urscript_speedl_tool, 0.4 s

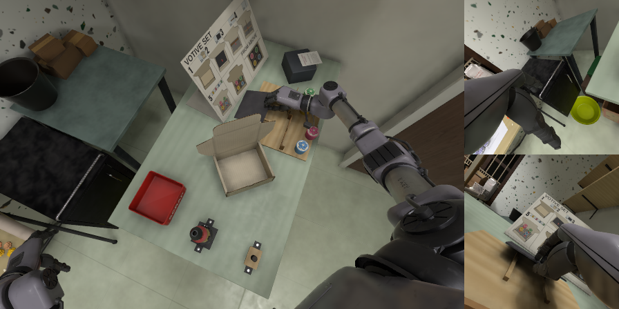R 148 771 513, -56 80 23, -73 -60 31, 6, tips 15 34 125, 21 55 125, 5 54 126, -11 40 66, -27 38 60. L -505 701 -28, 0 100 0, 60 0 -80, 96, tips 15 12 123, 26 -105 124, 5 -106 125, -16 -106 122, -40 -102 103. Base. Camera 820, 0 93 36, 100 0 0

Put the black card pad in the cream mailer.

speedl(in_tool([0.000, 0.031, -0.065, 0.00, 0.00, 0.00]), a=5) # right
rq_move(255) # right
set_thumb([0.008, 0.056, -0.019]) # right
set_index([-0.003, -0.018, -0.010]) # right
set_middle([0.000, -0.031, -0.012]) # right
set_ring([0.000, 0.000, -0.007]) # right
set_little([0.000, 0.000, -0.005]) # right
speedl(in_tool([0.000, 0.000, 0.000, 0.00, 0.00, 0.00]), a=5) # left
rq_move(0) # left
set_thumb([0.000, 0.000, 0.000]) # left
set_index([0.000, 0.000, 0.000]) # left
set_middle([0.000, 0.000, 0.000]) # left
set_ring([0.000, 0.000, 0.000]) # left
set_little([0.000, 0.000, 0.000]) # left
set_base([0.000, 0.000, 0.000])
